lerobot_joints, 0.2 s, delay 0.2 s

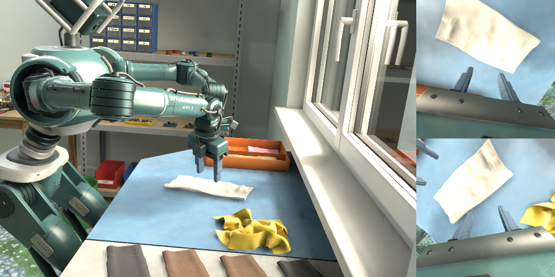R joints 100 43 -107 103 101 -65 5, 474 -135 827, 7 26 -96, 78 -61 -11, 56. L joints 92 20 -94 90 93 -84 -19, 465 27 824, -1 -5 -100, -100 -2 1, 55. Torso joints 269. Base. Camera 521 -1224 1242, -5 96 -28, 100 7 6
{"right_j1.pos": 100.5, "right_j2.pos": 43.4, "right_j3.pos": -106.7, "right_j4.pos": 102.7, "right_j5.pos": 100.7, "right_j6.pos": -64.6, "right_j7.pos": 4.7, "right_grip.pos": 51, "left_j1.pos": 91.6, "left_j2.pos": 19.6, "left_j3.pos": -94.3, "left_j4.pos": 90.4, "left_j5.pos": 92.8, "left_j6.pos": -83.5, "left_j7.pos": -18.5, "left_grip.pos": 50, "t1.pos": 268.9, "forward.pos": 0.0, "left.pos": 0.0, "turn_left.pos": 0.0}

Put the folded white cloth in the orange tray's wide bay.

{"right_j1.pos": 99.3, "right_j2.pos": 41.9, "right_j3.pos": -107.9, "right_j4.pos": 104.2, "right_j5.pos": 99.0, "right_j6.pos": -60.6, "right_j7.pos": -9.2, "right_grip.pos": 54, "left_j1.pos": 90.4, "left_j2.pos": 16.0, "left_j3.pos": -95.8, "left_j4.pos": 85.1, "left_j5.pos": 92.2, "left_j6.pos": -81.7, "left_j7.pos": -29.4, "left_grip.pos": 54, "t1.pos": 267.9, "forward.pos": 0.1, "left.pos": 0.1, "turn_left.pos": 0.0}
